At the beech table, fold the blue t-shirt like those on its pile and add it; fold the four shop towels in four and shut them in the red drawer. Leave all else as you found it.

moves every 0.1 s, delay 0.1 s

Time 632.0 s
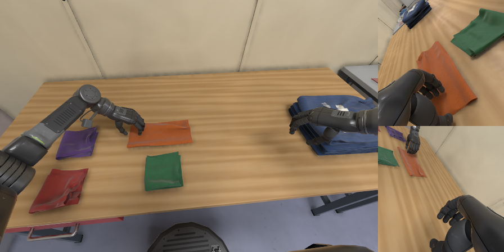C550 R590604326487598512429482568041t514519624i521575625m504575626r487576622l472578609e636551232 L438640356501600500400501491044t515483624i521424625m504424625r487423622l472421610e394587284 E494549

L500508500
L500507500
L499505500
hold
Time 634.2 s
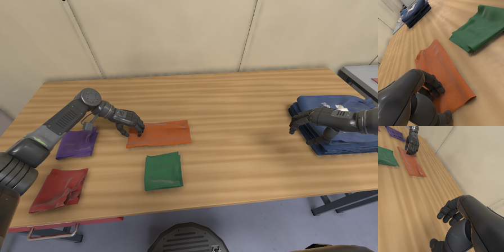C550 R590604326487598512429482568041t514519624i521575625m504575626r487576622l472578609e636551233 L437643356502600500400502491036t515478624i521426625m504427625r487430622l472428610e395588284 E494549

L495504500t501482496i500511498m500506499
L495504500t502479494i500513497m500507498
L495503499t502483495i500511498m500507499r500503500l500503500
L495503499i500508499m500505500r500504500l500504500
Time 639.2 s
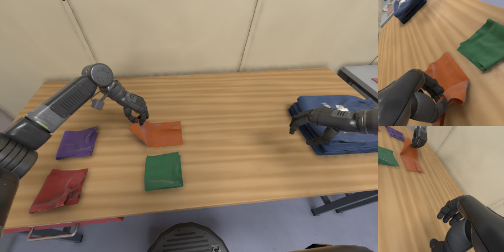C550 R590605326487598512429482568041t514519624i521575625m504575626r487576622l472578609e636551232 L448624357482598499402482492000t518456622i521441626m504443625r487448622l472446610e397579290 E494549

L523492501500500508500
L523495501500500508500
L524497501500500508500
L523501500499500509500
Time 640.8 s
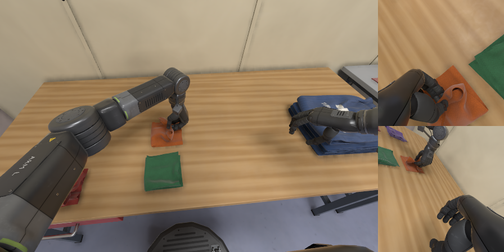C550 R590605326487598512429482568041t514519624i521575625m504575626r487576622l472578609e636551232 L479634359437577495423437493000t517456622i521441626m504444625r487448622l472446610e437574307 E494549

L505511500500501505500
L503508500500500504500
L501505500
L500503500500500501500
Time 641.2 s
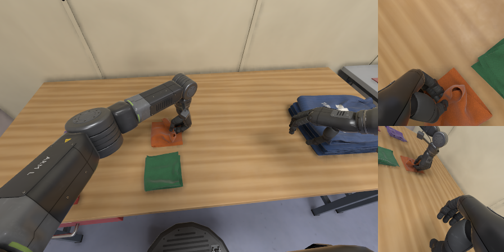C550 R590605326487598512429482568041t514519624i521575625m504575626r487576622l472578609e636551232 L481639359432573494428431493000t517456622i521441626m504444625r487448622l472446610e445575307 E494549

hold
L500500499
hold
hold
hold
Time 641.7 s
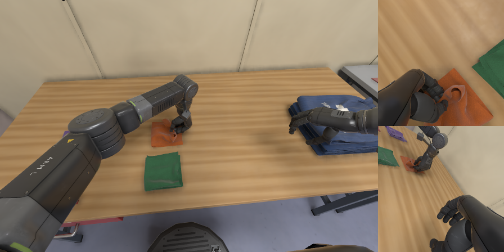C550 R590605326487598512429482568041t514519624i521575625m504575626r487576622l472578609e636551232 L481639359431572494428431494000t517456622i521441626m504444625r487448622l472446610e446576306 E494549

L499499499500500499500t500487495
L500498499501500496500t499496499i500507498m500501499r500496500l500496500
L500498499501500493500t498506502i500501499m500498500r500493500l501494500
L500498499501500490500t498509502i500499499m500497500r500492500l500493500
L500499499500500487500t497513502i500495500m500494500r500492500l500494500e480502498
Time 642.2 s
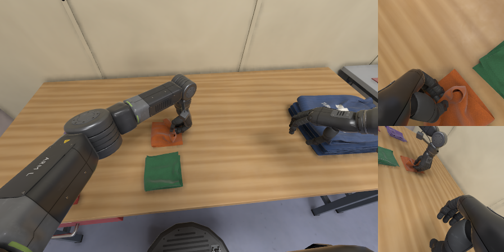C550 R590605326487598512429482568041t514519624i521575625m504575626r487576622l472578609e636551232 L482639359435576495425435493001t517458623i521442626m504443625r487445622l472443610e443576306 E494549

L500499499501500485500t498507501i500497500m500497500r500497500
L499498499501500484500t499507500i500494500m500494500r500494500l500493500
L498499499501500484500t500502500i500498500m500498500r500497500l500496500
L498499499501500484500t500506500i500494500m500494500r500493500l500493500
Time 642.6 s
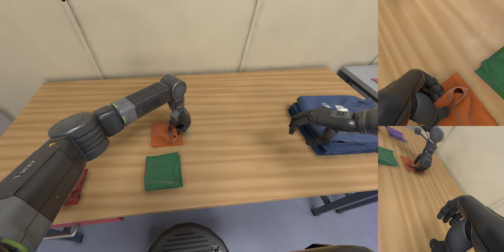C550 R590605326487598512429482568041t514519624i521575625m504575626r487576622l472578609e636551232 L483640359451587496413451493016t515469624i521438625m504438625r487438622l472436610e434579305 E494549

L498499499501500485500t500502500i500498500m500498500r500498500l500497500
L498500499501500485500t500506500i500494500m500494500r500494500l500494500
L498500499501500484500t501502500i500498500m500498500r500498500l500498500
L501500499501500484500t501506500i500494500m500494500r500494500l500494500
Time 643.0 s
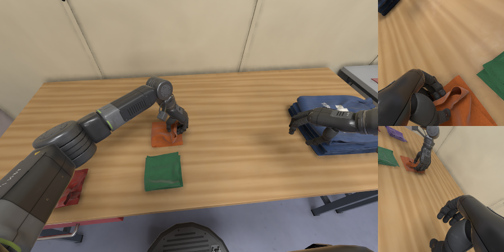C550 R590605326487598512429482568041t514519624i521575625m504575626r487576622l472578609e636551233 L483640359471596498405471492025t514473624i521433625m504433625r487432622l472430610e425583302 E494549

L504499499501500485500t500502500i500498500m500498500r500498500l500498500
L507499500501500485500t500506500i500494500m500494500r500494500l500494500
L509500500502500485500t500503500i500498500m500498500r500498500l500498500
L511500500501500486500t500505500i500495500m500495500r500496500l500495499
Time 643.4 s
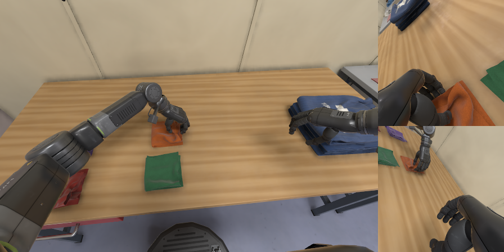C550 R590605326487598512429482568041t514519624i521575625m504575626r487576622l472578609e636551233 L486640359492600499401492492035t515478624i521428625m504428625r487427622l472425610e421588298 E494549

L514499499501500488500t500502500i500498500m500498500l500498499
L516498499501500490500t500503500i500497500m500497500r500497500l500497500
L518498499501500491500
L520498499501500493500
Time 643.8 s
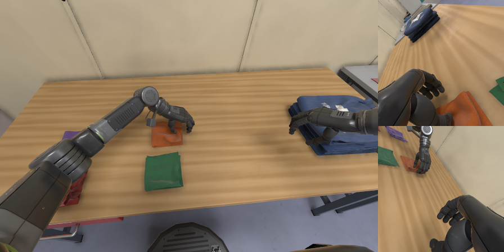C550 R590605326487598512429482568041t514519624i521575625m504575626r487576622l472578609e636551233 L491640359507600501401507492043t515482624i521424625m504424625r487424622l472421609e421593296 E494549

L520497500500500495500
L514495499500500496500
L506494497500500497500
L501491495501500497500e494499499
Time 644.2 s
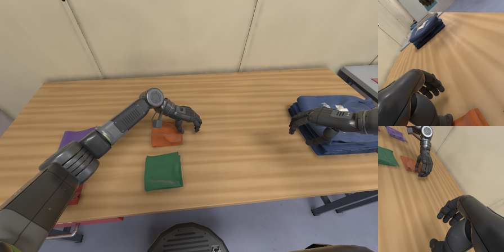C550 R590605326487598512429482568041t514519624i521575625m504575626r487576622l472578609e636551232 L500639359517599501402517492046t515483624i521423625m504423625r487422622l472420609e425595296 E494549

L499489495e492497499
L499485494500500498500e491497499
L499483493500500498500
L498479493500500497500
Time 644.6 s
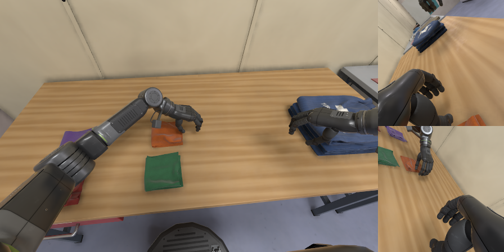C550 R590605326487598512429482568041t514519624i521575625m504575626r487576622l472578609e636551233 L501635357520598502402520492046t515483624i521423625m504423625r487422622l472420609e422594295 E494549

L497477492
L497477492500500498500
L497479492500500498500
L498484494
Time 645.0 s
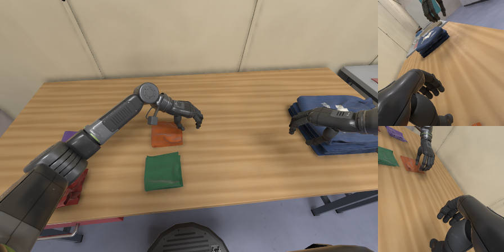C550 R590605326487598512429482568041t514519624i521575625m504575626r487576622l472578609e636551233 L500626354523597503403523492046t515483624i521423625m504423625r487422622l472420609e418593294 E494549

L498489496
hold
hold
hold
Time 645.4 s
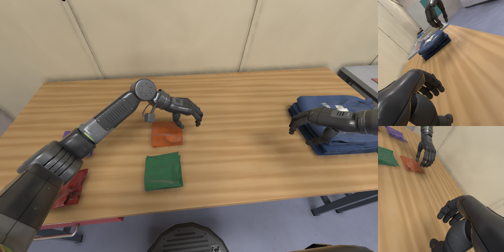C550 R590605326487598512429482568041t514519624i521575625m504575626r487576622l472578609e636551233 L500622352524597503403524492046t515483624i521423625m504423625r487422622l472420609e416592294 E494549

hold
B500500504
B499501510
B497503518
B496504525
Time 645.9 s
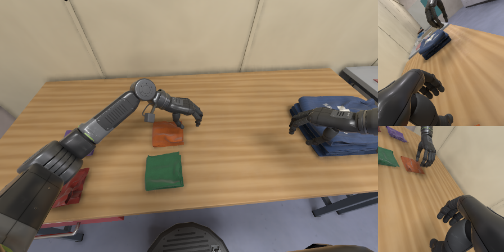C550 R590605326487598512429482568041t514519624i521575625m504575626r487576622l472578609e636551232 L500622352524597502403524492046t515483624i521423625m504423625r487422622l472420609e415592294 E494549

B496504532
B495505540
L500499500 B493506546
B492507552
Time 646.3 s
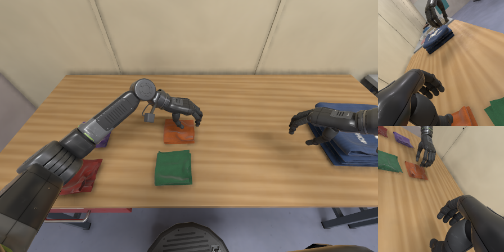C550 R590605326487598512429482568041t514519624i521575625m504575626r487576622l472578609e636551233 L500622352524597502403524492046t515483624i521423625m504423625r487422622l472420609e415592294 E494549

B492507557
B492508562
B491509568
B490509572
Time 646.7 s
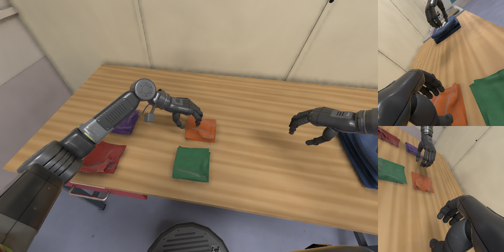C550 R590605326487598512429482568041t514519624i521575625m504575626r487576622l472578609e636551233 L500622352524597502403524492046t515483624i521423625m504423625r487422622l472420609e416592294 E494549

B489509575
B489510578
B488510580
B488510582
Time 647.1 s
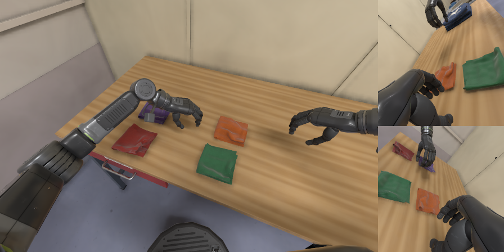C550 R590605326487598512429482568041t514519624i521575625m504575626r487576622l472578609e635551236 L500622352524597502403524492046t515483624i521423625m504423625r487422622l472420610e413592291 E494549

B488510583
B488510583
B488511583
B488511583
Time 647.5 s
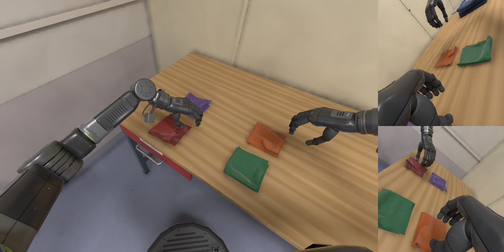C550 R590605326487598512429482568041t514519624i521575625m504575626r487576622l472578609e636551232 L500622352524597502403524492046t515483624i521423625m504423625r487422622l472420609e416592294 E494549

B489510580
B489509577
B490509574
B490509571
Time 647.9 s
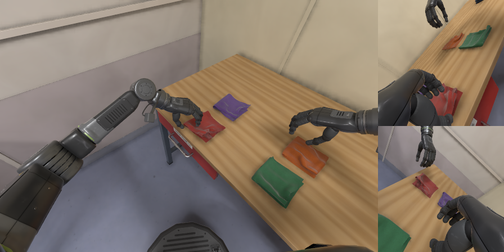C550 R590605326487598512429482568041t514519624i521575625m504575626r487576622l472578609e636551233 L500622352524597502403524492046t515483624i521423625m504423625r487422622l472420609e416592294 E494549

B490508567
B491508563
B492507557
B493507551
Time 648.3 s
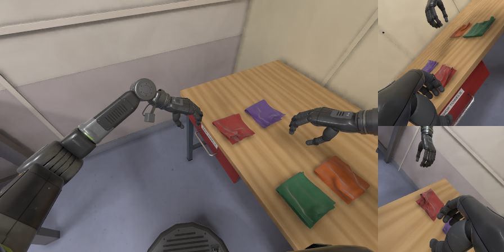C550 R590605326487598512429482568041t514519624i521575625m504575626r487576622l472578609e636551233 L500622352524597502403524492046t515483624i521423625m504423625r487422622l472420609e416592294 E494549

B494506544
B495505538
B496504532
B497503525
